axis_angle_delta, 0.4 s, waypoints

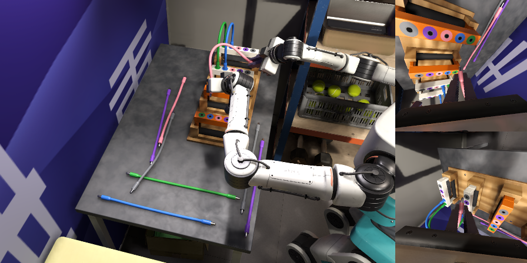R 687 -38 195, 70 -10 -70, -37 79 -49, 13. L 692 173 184, 70 -18 -69, 44 87 22, 13. Base. Camera -34 850 1120, 49 -41 -77, -64 -77 0

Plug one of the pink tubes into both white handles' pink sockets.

right position: 0.1 0.0 -0.1; rotation: -0.46 0.88 0.14 0.8; gripper: 0.0
left position: 0.1 0.2 -0.1; rotation: -0.49 0.86 -0.15 0.5; gripper: 0.0
base: 0.3 0.0 0.2
